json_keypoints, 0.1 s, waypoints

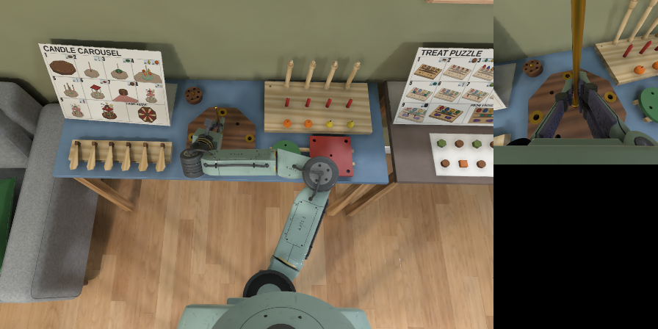R 781 167 148, 79 -22 -57, -26 -96 0, 7. Base. Camera 251 56 1236, 33 1 -94, 2 -100 0
{"arm": {"points": [685.9, 193.1, 217.2, 784.3, 179.9, 148.4, 777.2, 154.1, 148.4]}, "base": [0.0, 0.0, 0.000]}

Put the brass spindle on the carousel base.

{"arm": {"points": [685.8, 194.2, 206.1, 783.4, 177.8, 137.4, 778.0, 158.1, 137.4]}}
